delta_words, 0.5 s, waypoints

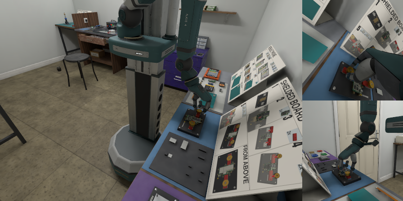R 251 436 543, 1 100 -1, 77 -1 -64, 9, tips 14 31 124, 16 65 125, 7 45 69. Base. Camera 483, 2 58 81, 100 -4 0

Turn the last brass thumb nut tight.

R left 1 tipaway 0 open 2t487500500i513500500m500500500 B500500500
